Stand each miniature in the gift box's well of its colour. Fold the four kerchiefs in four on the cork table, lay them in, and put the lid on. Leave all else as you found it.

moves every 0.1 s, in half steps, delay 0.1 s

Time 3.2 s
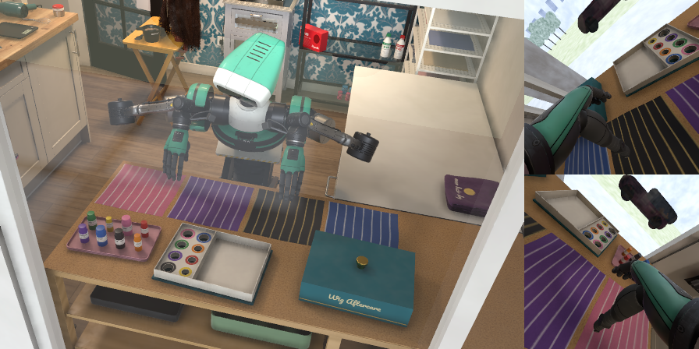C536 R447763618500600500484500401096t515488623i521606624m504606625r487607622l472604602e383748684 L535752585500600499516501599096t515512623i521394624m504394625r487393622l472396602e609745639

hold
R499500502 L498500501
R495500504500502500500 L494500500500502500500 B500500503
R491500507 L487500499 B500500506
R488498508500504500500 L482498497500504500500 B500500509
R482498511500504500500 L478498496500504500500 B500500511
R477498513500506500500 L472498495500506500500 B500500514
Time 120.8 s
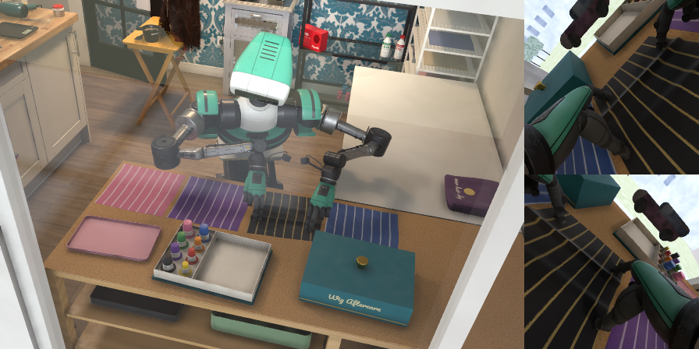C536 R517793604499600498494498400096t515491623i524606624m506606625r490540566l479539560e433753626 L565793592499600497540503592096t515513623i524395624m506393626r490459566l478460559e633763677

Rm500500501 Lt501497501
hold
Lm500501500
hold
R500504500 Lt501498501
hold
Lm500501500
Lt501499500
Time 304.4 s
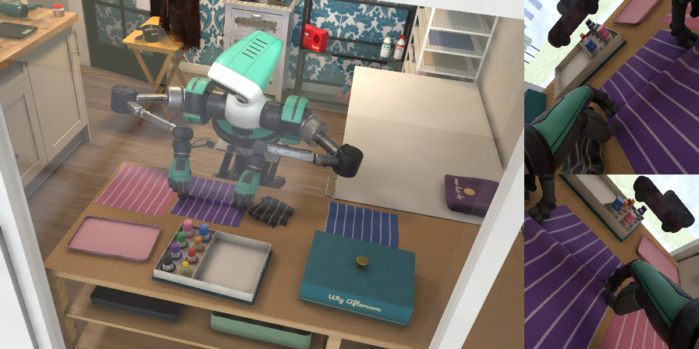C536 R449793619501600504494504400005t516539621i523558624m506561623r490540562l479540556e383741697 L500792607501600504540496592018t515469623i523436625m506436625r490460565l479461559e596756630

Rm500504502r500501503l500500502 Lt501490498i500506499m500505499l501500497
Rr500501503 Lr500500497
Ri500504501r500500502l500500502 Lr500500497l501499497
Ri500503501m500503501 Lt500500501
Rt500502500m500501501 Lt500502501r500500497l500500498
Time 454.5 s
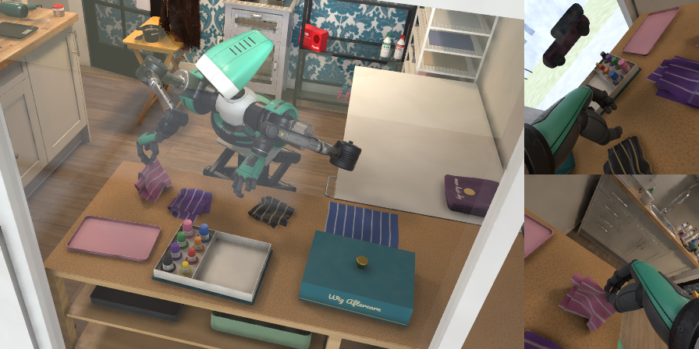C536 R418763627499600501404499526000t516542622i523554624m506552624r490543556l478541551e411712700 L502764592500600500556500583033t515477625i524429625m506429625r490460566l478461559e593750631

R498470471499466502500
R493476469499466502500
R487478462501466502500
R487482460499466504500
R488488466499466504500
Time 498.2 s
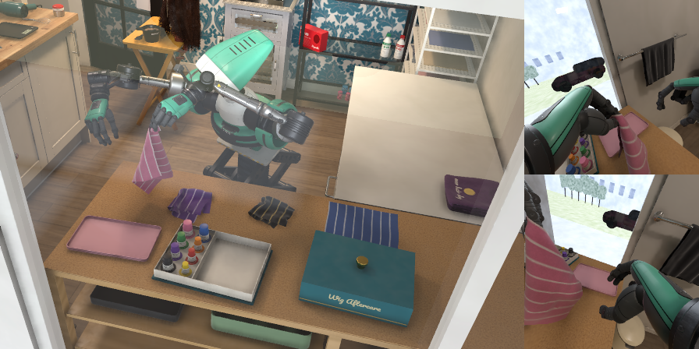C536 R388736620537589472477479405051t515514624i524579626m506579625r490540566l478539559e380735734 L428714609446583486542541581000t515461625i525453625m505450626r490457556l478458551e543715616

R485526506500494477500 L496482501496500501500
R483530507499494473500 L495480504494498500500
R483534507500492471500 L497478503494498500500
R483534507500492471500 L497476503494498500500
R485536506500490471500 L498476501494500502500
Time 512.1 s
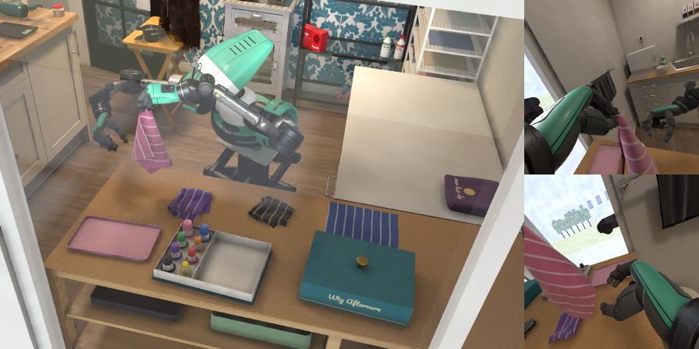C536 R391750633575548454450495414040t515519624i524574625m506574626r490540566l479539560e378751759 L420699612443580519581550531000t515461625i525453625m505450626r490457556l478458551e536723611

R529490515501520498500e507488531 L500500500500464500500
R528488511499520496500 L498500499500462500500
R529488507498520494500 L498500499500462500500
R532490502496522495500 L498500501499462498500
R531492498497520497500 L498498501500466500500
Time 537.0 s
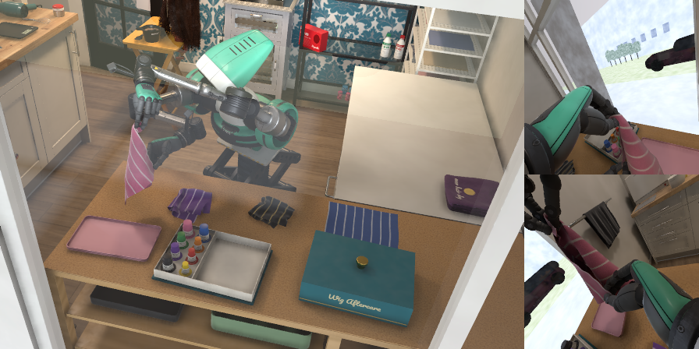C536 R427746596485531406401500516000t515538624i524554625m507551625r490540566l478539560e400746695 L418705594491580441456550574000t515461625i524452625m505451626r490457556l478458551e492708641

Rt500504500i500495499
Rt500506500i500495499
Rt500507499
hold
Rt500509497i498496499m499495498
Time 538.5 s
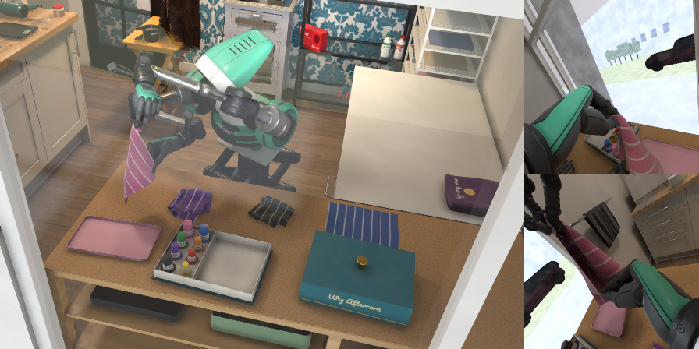C536 R426746596485531406401500516000t515542625i525548625m505546625r490540559l479539553e400746695 L418705594491580441456550574000t515461625i524452625m505451626r490457556l478458551e492708641

R497498505502496501500l500501499 L502500499
R492496508503492503500r500501499l500501499 L503500497500502500500
R481492516505486503500 L505500495501506502500
R477492521509478504500r499501499l500501499 L505500495501508502500
R472490526512474505500r499501499 L507502494501510502500
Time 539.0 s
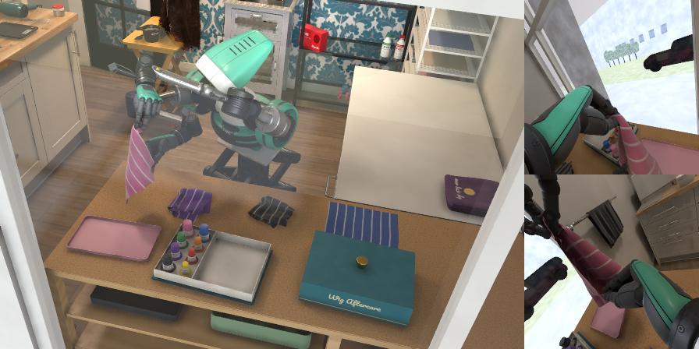C536 R424745598491533406400498509000t515541625i525548625m505546625r490541557l479541551e397746698 L419705593489580441457550575000t515461625i524452625m505451626r490457556l478458551e494708639

R472490526510474506500r499502499 L507502496502510501500
R472488526510474506500e459494563 L507502494502510501500
R473490524512472505500e462492566 L509502493501510502500
R474488526512472507500 L507504494501510502500
R472488525510472506500 L507504496501510504500
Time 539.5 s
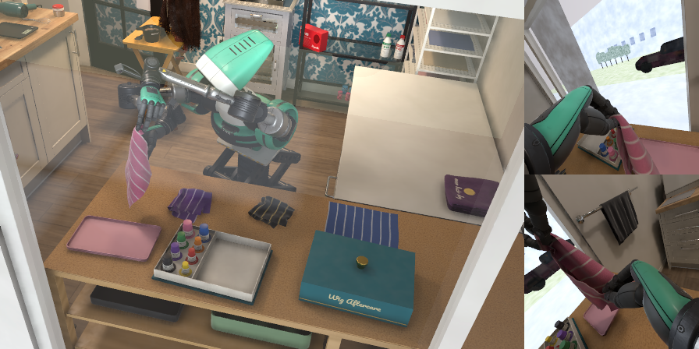C536 R418743604511542410401494485000t515542625i525548625m505546625r490543556l478542551e386745713 L420706591483580443464549579000t515461625i524452625m505451626r490457556l478458551e500707634

R472490525510474506500 L507506496503510503500
R472490525512474505500 L507508494502510501500
R473490524512474507500 L507508496502510501500
R470486521510472506500 L508510498501510502500
R469486517510474506500 L508508500502510501500
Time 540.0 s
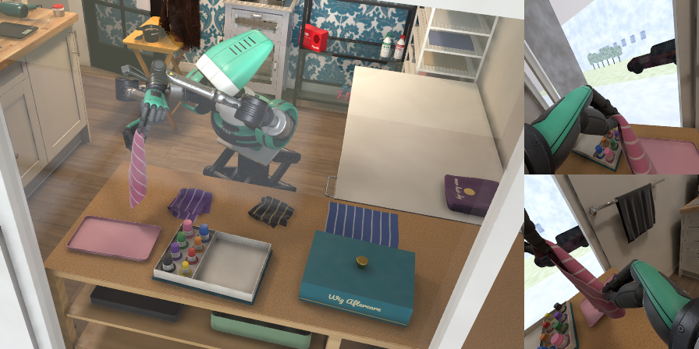C536 R412741610528552419408491462000t515542625i525548625m505546626r490543556l478542551e380745728 L422707590477581446470547583000t515461625i524452625m505451626r490457556l478458551e506708629

R470486510510474507500 L506510498504510501500
R471484506509476510500 L504508499504510501500
R472484504508476514500 L506508498504510501500
R480486501506482513500e499488513 L504506501504508499500
R490492501502490508500
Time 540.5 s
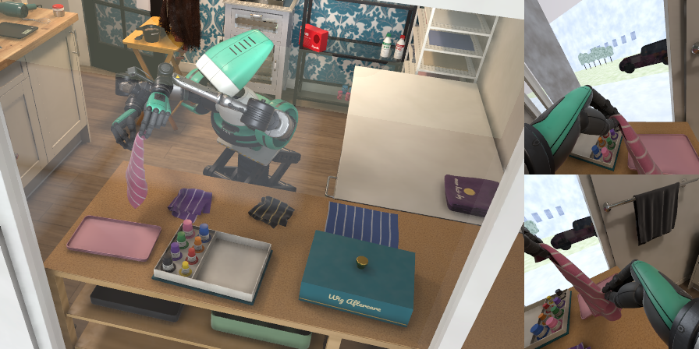C536 R405738613540561431419488443000t515542625i525548625m505546626r490543556l478542551e378744735 L423710590472582450477544587000t515461625i524452625m505451626r490457556l478458551e511710625

hold
hold
hold
hold
R491492496502492508500 L502502501502504499500
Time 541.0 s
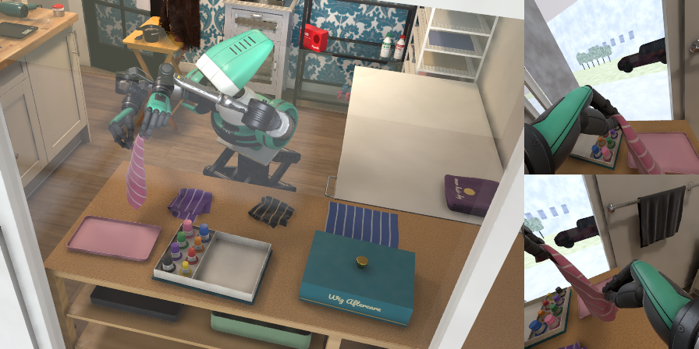C536 R404737613540562432421486441000t515542625i525548625m505546626r490543556l478542551e378743736 L423710590472583451478544587000t515461625i524452625m505451626r490457556l478458551e512710624

R479486493504484515500 L505508503504508501500
R472480489505480519500 L506512500504508501500
R474480489505478519500 L506512500504508501500
R475480490505478519500 L504512501506510500500
R472480489505478519500 L505512503506510500500
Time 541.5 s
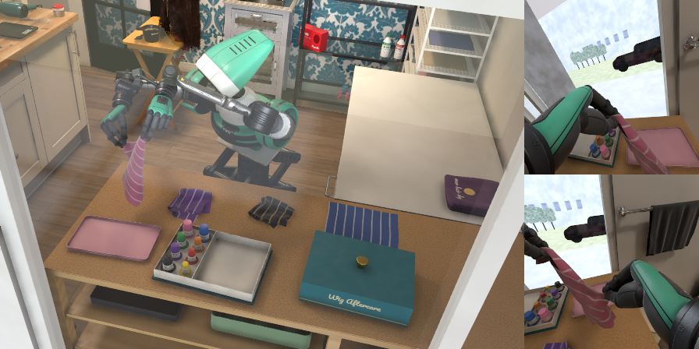C536 R399734611541570441433480429000t515542625i525548625m504547626r490543556l478542551e379742734 L424713590469584456483541590000t515461625i524452625m505451626r490457556l478458551e514711622

R472480487505480519500 L505512503506510498500
R473480487505480519500 L505512503504510499500
R474482489505480519500 L505514503504510501500
R474482489505478519500 L507514502504508501500
R474482489506478521500 L507512502506508500500
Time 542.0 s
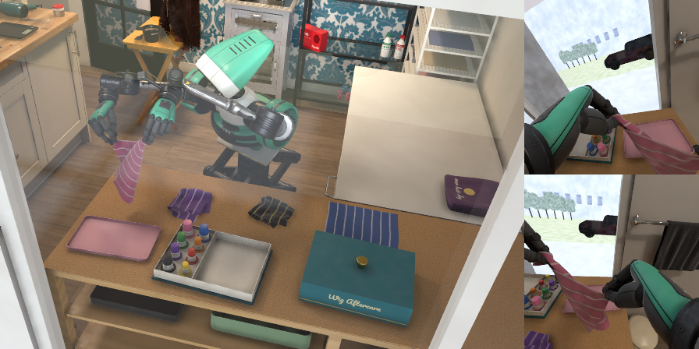C536 R392730608539579452451474417000t515543625i525548625m504547626r490543556l478542551e381739728 L425716591465586462491537592000t515461625i524452625m505451626r490457556l478458551e519713619

R472480487506480521500 L505512503506510500500e519504493
R473480487505480519500 L505514503506510498500
R474482489505480519500 L505514503504510499500
R476484490505480517500 L507510502504508501500
R479486491504484515500 L505510503504508501500
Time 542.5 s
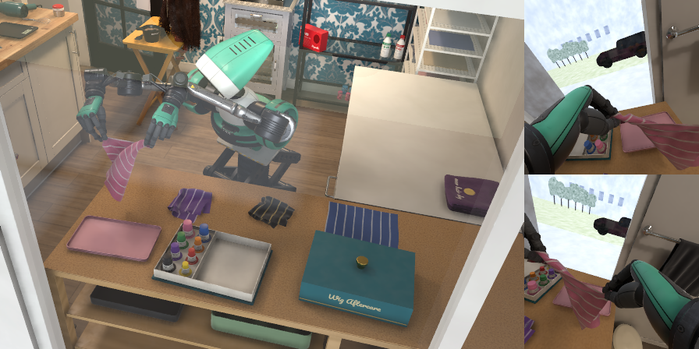C536 R385726605533587463472472408000t515542625i525548625m504547626r490543556l478542551e385736719 L426720592463587469498533594000t515461625i524452625m505451626r490457556l478458551e523715617

R486488494503488512500 L504508501
R491490496503492510500 L502506501502504499500
R495494497
R498498499501498502500
hold
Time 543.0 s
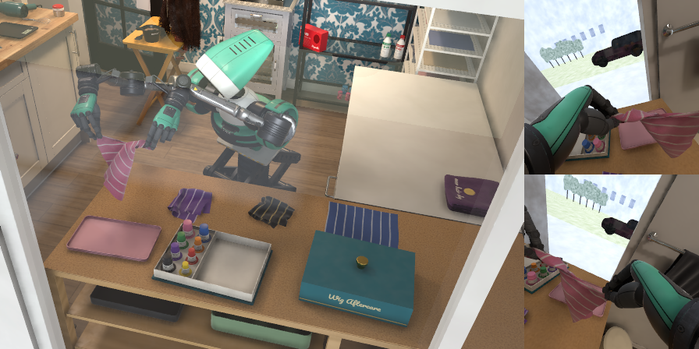C536 R382724604529590468482472406000t515542625i525548625m504547626r490543556l478542551e389732713 L426721592462588472502531595000t515461625i524452625m505451626r490457556l478458551e525717615

hold
hold
hold
hold
hold
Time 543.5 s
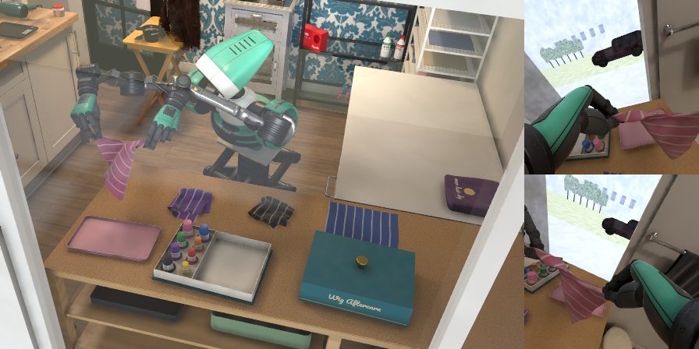C536 R382724604529590468482472406000t515542625i525548625m504547626r490543556l478542551e389732712 L426721592462588472502531595000t515461625i524452625m505451626r490457556l478458551e525717615

hold
hold
hold
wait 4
R498512499 L498514499501504498500
R495528495502500499500 L497530497505508496500
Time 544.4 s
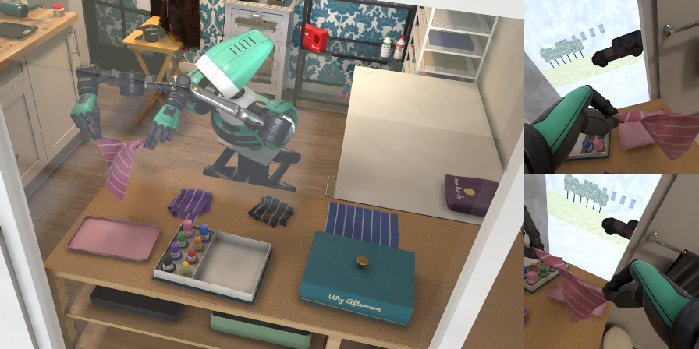C536 R382724604529590468482472406000t515542625i525548625m504547626r490543556l478542551e389732712 L426721592462588472502531595000t515461625i524452625m505451626r490457556l478458551e525717615

R492550494e490518507 L495548497507512496500
R493558498504500499500 L494556502507514496500
R498558517504500501500 L497558518507514494500
R502554537504500501500 L501552533507510494500
R505548546504500501500 L504548545505508496500e509508495
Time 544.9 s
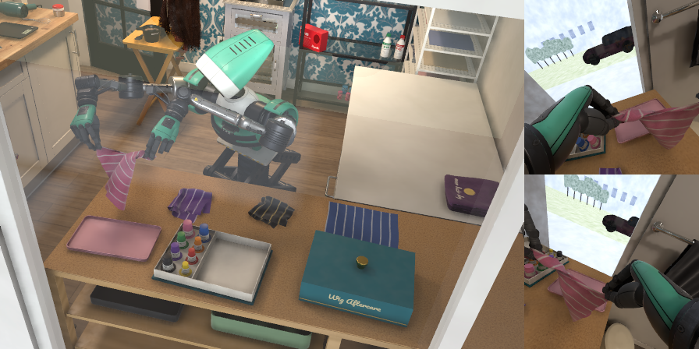C536 R381736604529591470482475405000t515542625i525548625m504547626r490543556l478542551e386737715 L425733593463591480512526596000t515461625i524452625m505451626r490457556l478458551e527722612

R506546550504500501500 L505546548503508497500
R507548548506500500500 L505546548503508497500
R507548548506500500500 L505546548505506496500
R507548548506500500500 L505546546505506496500
R505546548e487516558 L505546546505506496500
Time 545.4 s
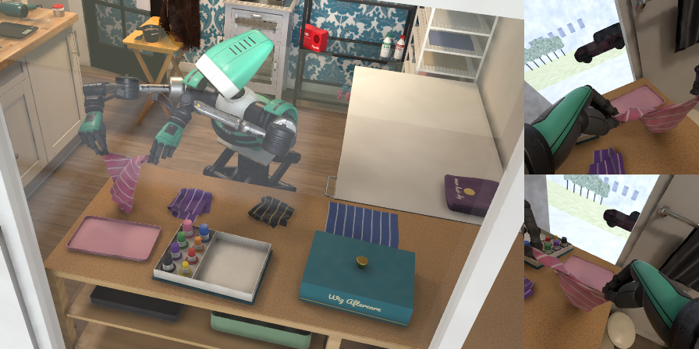C536 R382748616528592474481478404000t515542625i525548625m504547626r490543556l478542551e380745729 L426745605464592485519522596000t515461625i524452625m505451626r490457556l478458551e529725611

R505546548504500501500 L505546546503506497500
R505546548506500500500 L505546548505506496500
R507548548506498500500 L505546548505508496500
R507548548506498500500 L505546546505508496500e493508498
R507548548504500501500 L505546546503506497500e494506500
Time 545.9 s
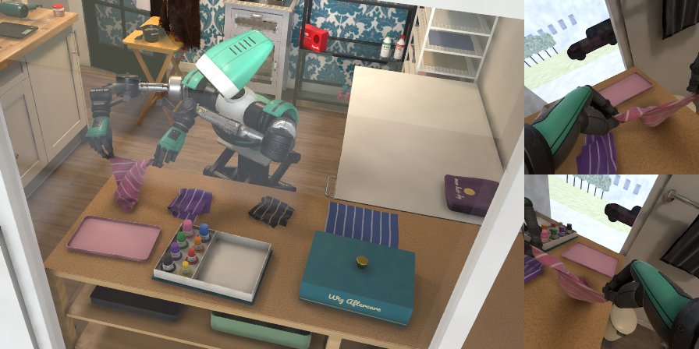C536 R383760628527593477481482403000t515542625i525548625m504547626r490543556l478542551e377749742 L427757617466594491524518595000t515461625i524452625m505451626r490457556l478458551e528729610

R505548548504500501500 L505546546503506497500
R505548548506500500500 L505546548503506497500
R505548548506500500500 L505546546505508496500
R507548548506500500500 L505546546505508496500
R507546548504500501500 L505546546505506496500
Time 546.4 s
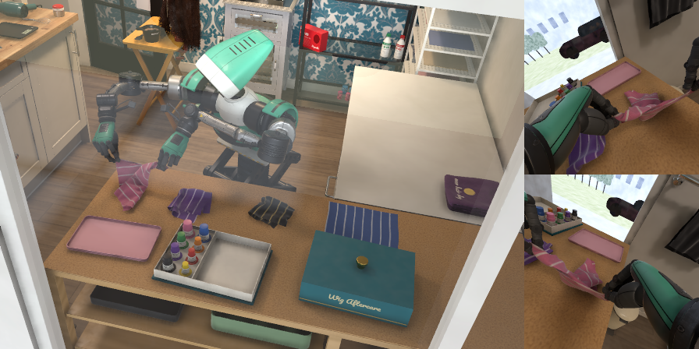C536 R385772640526595481481486403000t515542625i525548625m504547626r490543556l478542551e378753755 L428769628468595495530515594000t515461625i524452625m505451626r490457556l478458551e525731609

R506542544504500501500 L504542543503506497500
R504536538504500501500 L504536536503506497500e484508502
R504528528 L504528528e487502504
R503520520 L501520520501502498500
L501510510
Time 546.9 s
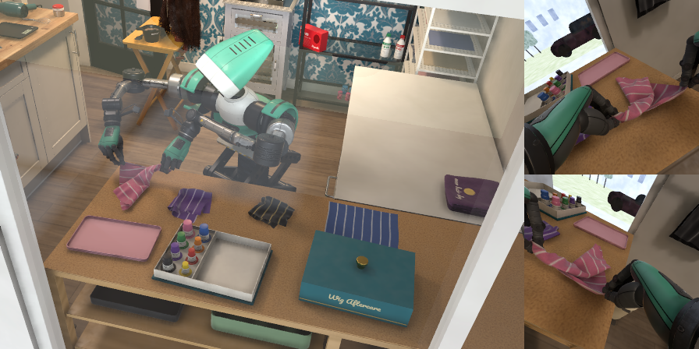C536 R386783650525595484481489403000t515542625i525548625m504547626r490543556l478542551e380754766 L429779638470595500535511593000t515460625i524452625m505451626r490457556l478458551e521734609

L501502504
R500498500
R500498500502500501500
hold
hold
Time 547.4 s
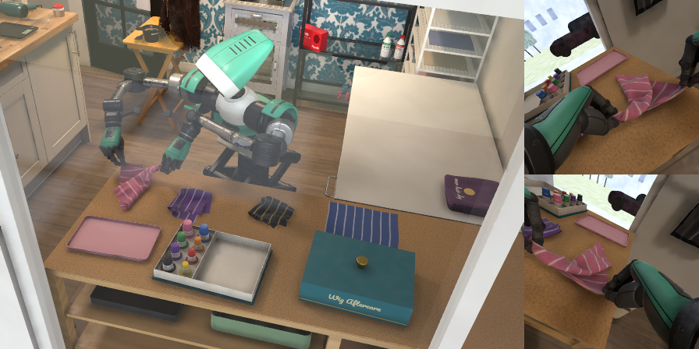C536 R386784652525596484481489402000t515542625i525548625m504547626r490543556l478542551e380754767 L429780640471596500536511593000t515460625i524452625m505451626r490457556l478458551e520734609

L500500500
Lt501486495i498505498m501506497r500500501l500501501
Lt500500498i501492501m502492499r500502503l501502502
Lt500517500i501478502m501476501r500501505l501501505
Lt499523500i500475500m500474500r500502505l501501505
Lt500521500l500501503
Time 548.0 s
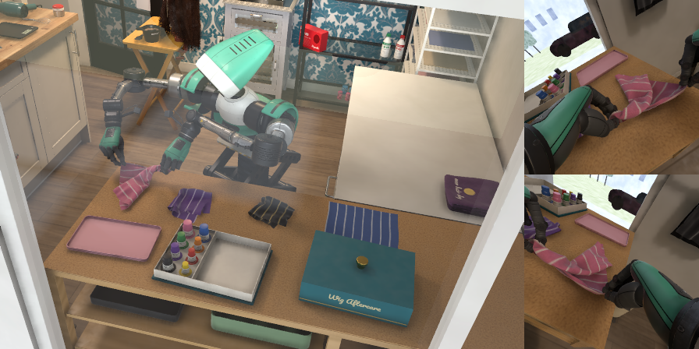C536 R386784652525596485481490402000t515542625i525548625m504547626r490543556l478542551e380754767 L429780640471596500536511593005t515463624i525443626m507442626r490459559l478460553e520734609

Lt500510500i499490499r500500502l500500502
Lt500503500r500500502l500500502
Lr500500502
Lr500500502
Lr500500502l500500501
hold
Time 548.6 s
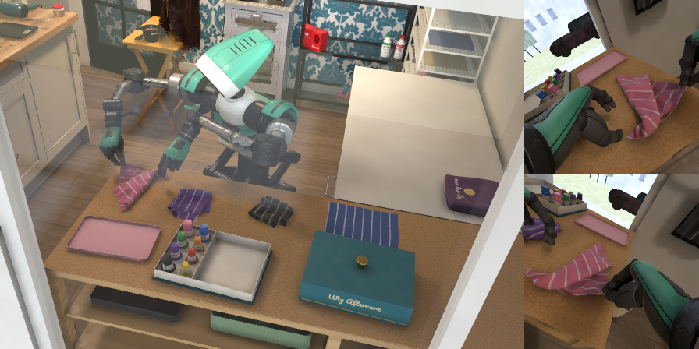C536 R386784652525596485481490402000t515542625i525548625m504547626r490543556l478542551e380754767 L429780640471596500536511593045t515483625i524423626m506423626r490459565l478460559e520734609

hold
Ll501501501
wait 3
L500482494500508500500
L501464487499516498500
L496448472499524496500
L490446463496530495500
L483458461496534495500
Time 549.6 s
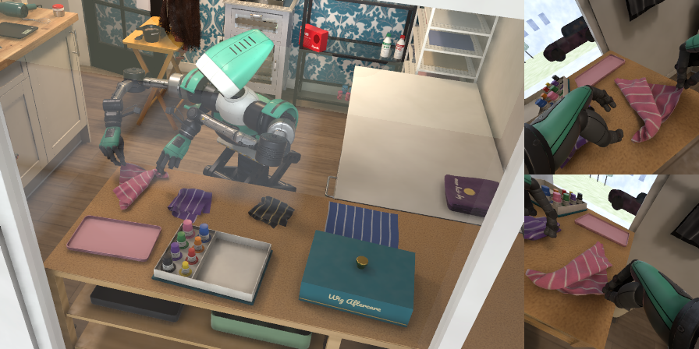C536 R386784652525596485481490402000t515542625i525548625m504547626r490543556l478542551e380754767 L429774637473596502544511589045t515483625i524423626m506423626r490459566l479461560e524733609

L478478465495534495500e522498498
L471492462494534493500
L465496458494534493500
L464498454494534493500
L462500454495534495500
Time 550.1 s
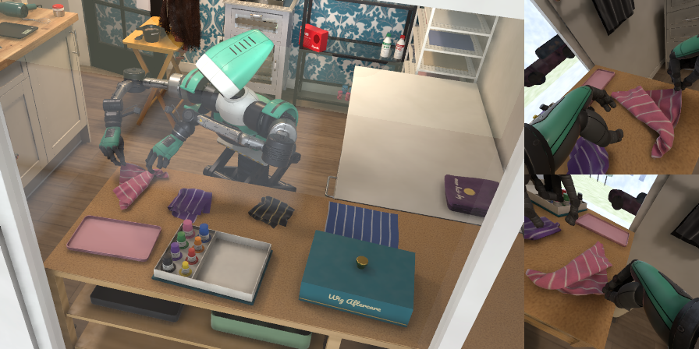C536 R386784652525596485481490402000t515542625i525548625m504547626r490543556l478542551e380755767 L423769627480598505569510572045t515483625i524423626m506423626r490459566l479461560e529734608

L462500454494536493500
L462500454494536493500
L465500458494534493500
L466504460495534495500e476508503
L464512460493534496500e474510503
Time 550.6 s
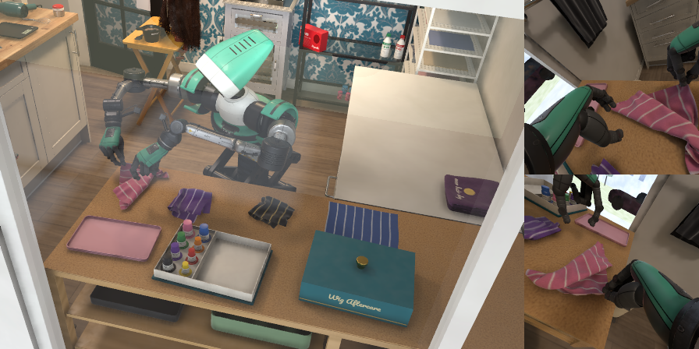C536 R386784652525596485481490402000t515542625i525548625m504547626r490543556l478542551e380755767 L414769616488599505588508547045t515483625i524423626m506423626r490459566l479461560e525737608

L463522456491534498500e468520503
L464532458491534498500e468528503
L464536460494534500500e466528505
L470538467494532500500
L473532470494528502500
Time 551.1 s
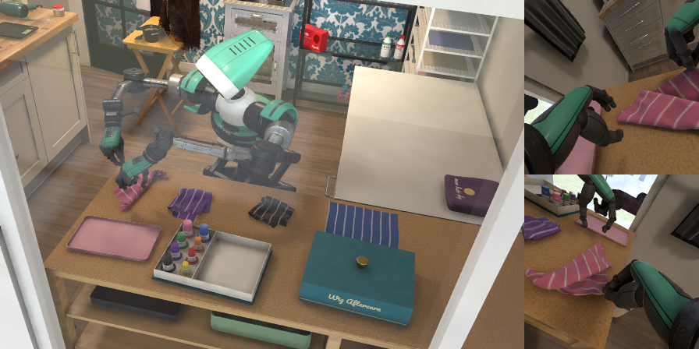C536 R386784651525596485481490402000t515542625i525548625m504547626r490543556l478542551e380755767 L405775606493600502598507519045t515483625i524423626m506423626r490459566l479461560e517742609

L480524479494522502500
L486518485496514501500
L494508493498508501500
hold
L500498500
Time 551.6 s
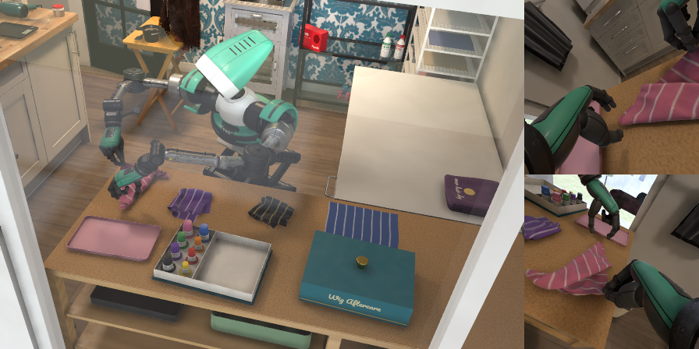C536 R386784651525596485481490402000t515542625i525548625m504547626r490543556l478542551e380755767 L400781601493600500600507502045t515483625i524423626m506423626r490459566l479461560e511747610

hold
hold
L500504500499506498500t500494500i500506500m500506500
L500508500499512496500
L498516501498518492500t500495500i500505500
L498520501499522490500t500495499i500503499m500503499
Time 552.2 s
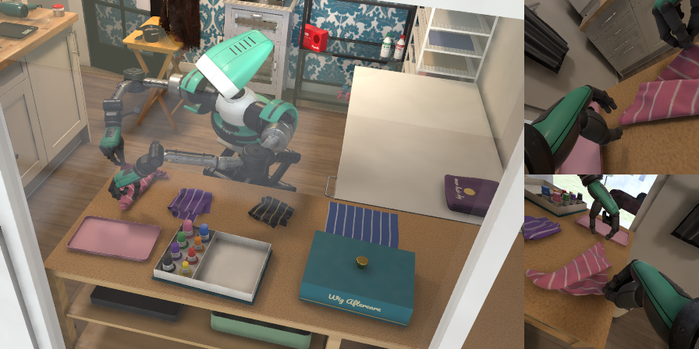C536 R386784652525596485481490402000t515542625i525548625m504547626r490543556l478542551e380755767 L400782600495600500600505496035t515478625i524428626m506429626r490459566l479461560e510747611

L496522501499524490500t500499500i500501500m500501500
L496520501500524492500
L498522501498518494500t500501500
L500524500499510496500
L500522500
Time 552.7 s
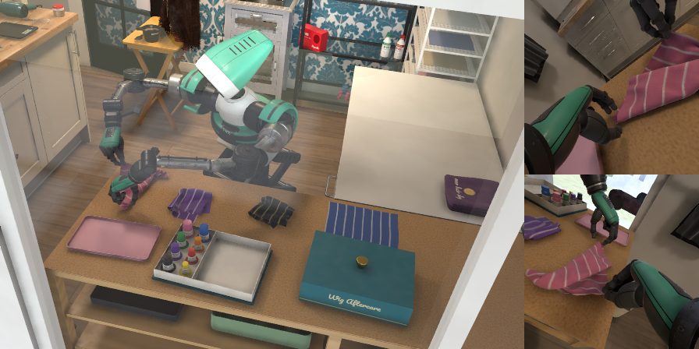C536 R386784652525596485481490402000t515542625i525548625m504547626r490543556l478542551e380755767 L400788600502600499598498478032t515477624i524430626m506430626r490459566l479461560e502750614

L500520500
L500516500
L502512499
hold
hold
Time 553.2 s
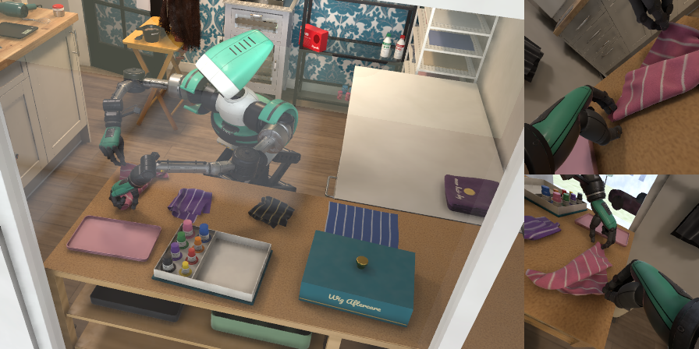C536 R386784651525596485481490402000t515542625i525548625m504547626r490543556l478542551e380755767 L400792600502600499597497478032t515477624i524430626m506430626r490459566l479461560e502752614

hold
Lt500495500i500506500m500506500
hold
Li500506499m500506499
Lt500496500i500506499m500506499
Lt500496500i500505500m500506500
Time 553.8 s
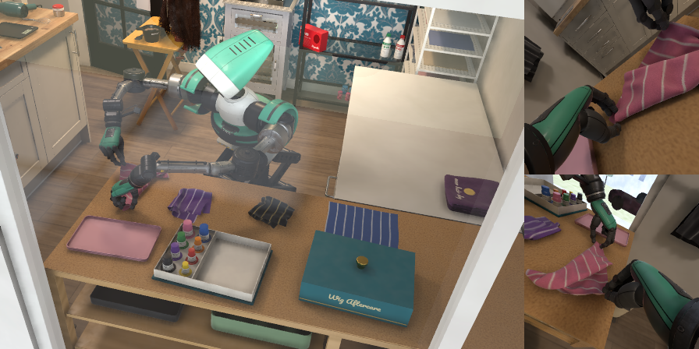C536 R386784652525596485481490402000t515542625i525548625m504547626r490543556l478542551e380755767 L400792600502600499597497478021t515472624i524436625m506436625r490459566l479461560e502752614

Lt500496500
Lt500496500i500504500m500505500
Lt500496500i500505500m500506500
Lt500496500i500505500m500506500
Lt500496500i500505500m500506500
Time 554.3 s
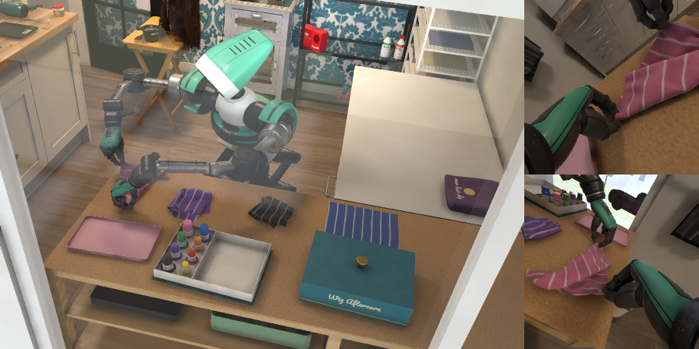C536 R386784651525596485481490402000t515542625i525548625m504547626r490543556l478542551e380755767 L400792600502600499597497478007t515466624i524443625m507445626r490459566l479461560e502752614

Lt500496500i500505500m500506500
Lt500495500i500506500m500506500
Lt500495500i500506499
Lt499494500
Lt499493500i499504499
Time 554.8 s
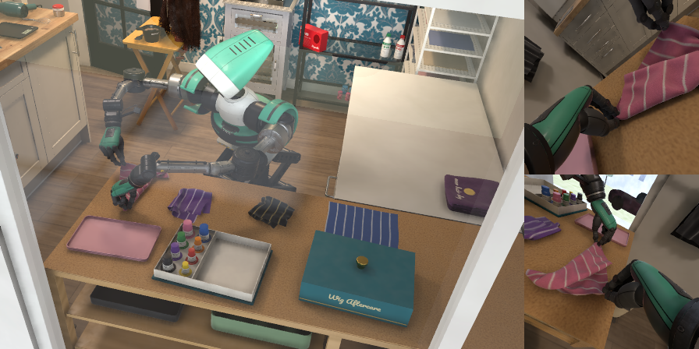C536 R386784652525596485481490402000t515542625i525548625m504547626r490543556l478542551e380755767 L400792600502600499597498478000t516462625i525450626m507451627r490459566l479461560e502752614

Lt500492499
Lt500493498m499503498
Lt501487496i498506498m499506497r500500499l500500499
Lt502481494i497509497m499508496r500500497l500500497
Lt502480493i497509496m499507496l501500497
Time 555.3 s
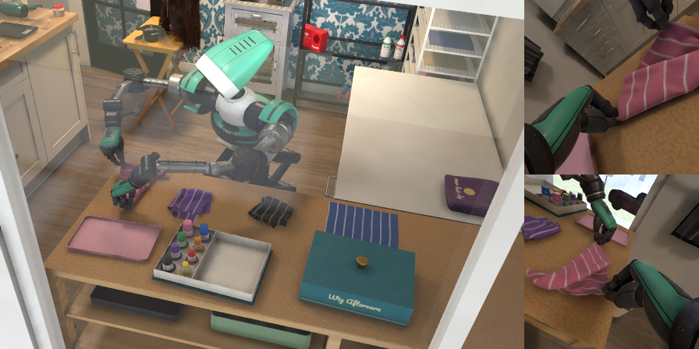C536 R386784652525596485481490402000t515542625i525548625m504547626r490543556l478542551e380755767 L400792600502600499597497478000t514460626i525451625m506453626r490459565l479461559e502752614

Lm499507496r500500497
Lr500500497l501499497
hold
Lr500500497l500500498
Lr500499497l500500498
Ll500500498
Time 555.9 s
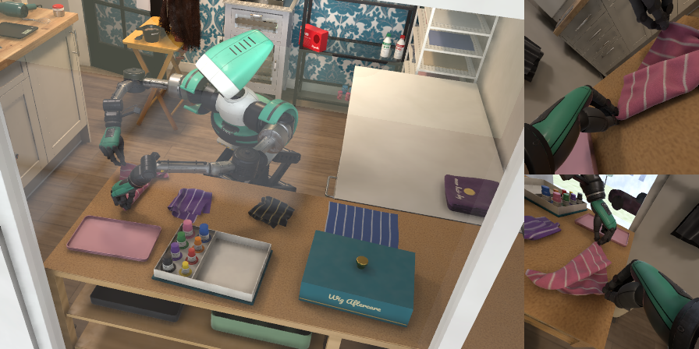C536 R386784652525596485481490402000t515542625i525548625m504547626r490543556l478542551e380755767 L400792600502600499597497478000t516458625i526451625m507454625r490460560l479460554e502752614

Lr500499498l500499498
Lr499499498
Ll500499499
Lr499499499l500499499
Lr500499499
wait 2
R501494502498500501500t502520491i496491496m500491494 L500492500501500502500t501477491i495511496m498508495
R501488502t502521491m500490494 L500484500503498503500i494512495m498509494
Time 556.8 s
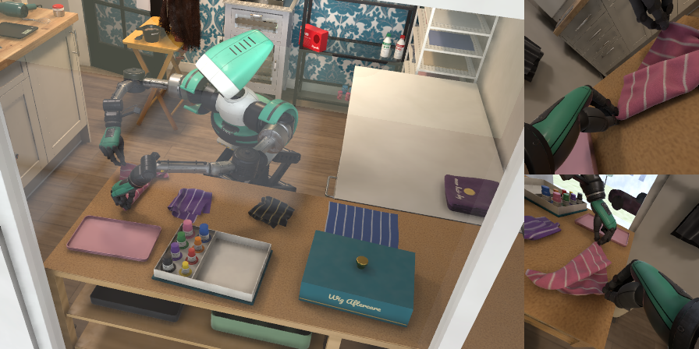C536 R386784652525596485481490402000t515542625i525548625m504547626r490543556l478542551e380755767 L400792600502600499597497478000t516458625i526451625m507454625r490457556l478459551e502752614

R502482499498502501500t502521491i496490496 L502474499503496503500t501476490
R502480499496504501500 L502470499503496503500e510484497
R502474499497504503500 L502464499504494505500
R500470500497506503500 L503460497504492507500
R501466498497506503500 L505456496506492507500
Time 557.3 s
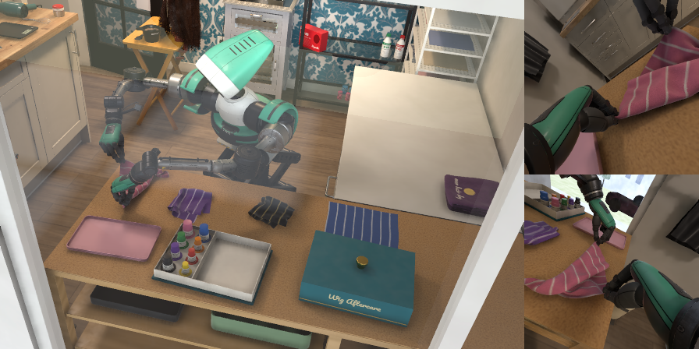C536 R386780651524596482479487403000t516542625i524549625m508547626r490543556l478542551e380754767 L400786600499600502598501481000t514457625i523450626m504455624r490457556l478459551e504750613

R499464498495506504500 L505454496506494507500
R499462498495504504500 L505452496506494507500
R499462498496504501500 L505452495504492507500
R501460496496504501500 L505452495504492507500
R500458494495506504500e499486496 L505452496506494507500
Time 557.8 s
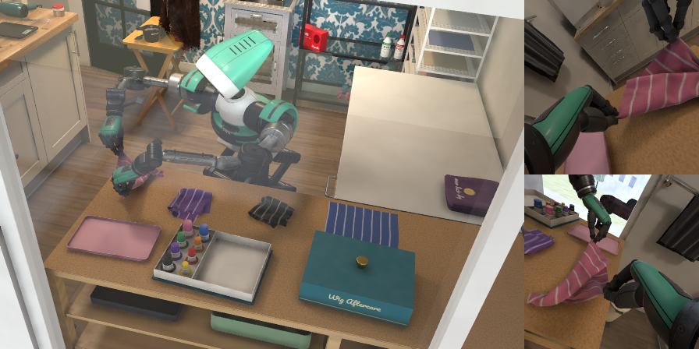C536 R386771651520595478475483405000t516542625i524549625m508547626r490543556l478542551e380752767 L401775599493600506599508487000t514457625i523450626m504455624r490457556l478459551e507747612

R500458494495506504500 L507450496506494507500
R500456494495504504500 L507448494507492509500
R500454494496502501500 L509446493505486509500e521478494
R497450490494502502500 L510444491507482510500e527476493
R494444485494500500500 L514436490507480510500
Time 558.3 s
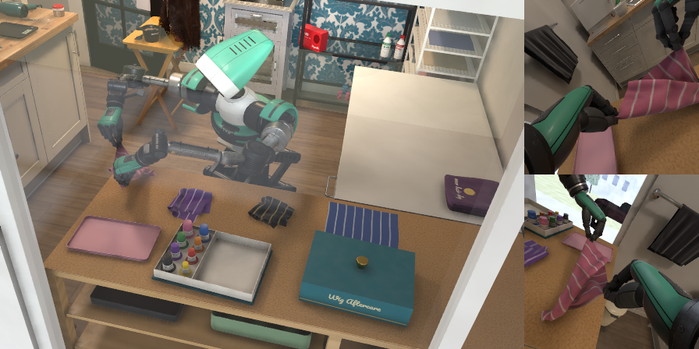C536 R385761649518595473472479406000t516542625i524549625m508547626r490543556l478542551e379750765 L402763598486598510599515495000t514457625i523450626m504455624r490457556l478459551e510743611

R490442480492500500500 L515434486507478510500
R487436477492500500500 L517430485505478511500
R486434473494500502500 L519432484508478512500
R488434470494500502500 L520430484508478512500
R487436466492500502500e498478461 L520434484507478510500
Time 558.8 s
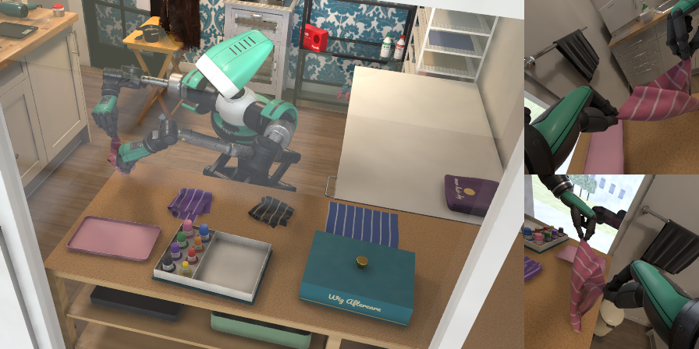C536 R383746644517593468472473408000t517542625i524549625m508547626r490543556l478542551e378747757 L405746595474596512596524514000t514457625i523450626m504455624r490457556l478459551e517738609

R487444466492500500500 L523440485505478511500e531476498
R487448466492500500500 L523446487507478510500e533476499
R488456466494500500500 L524454489507478510500
R490464465494498502500 L523464492507478510500
R492478465496496499500 L523478494507476509500
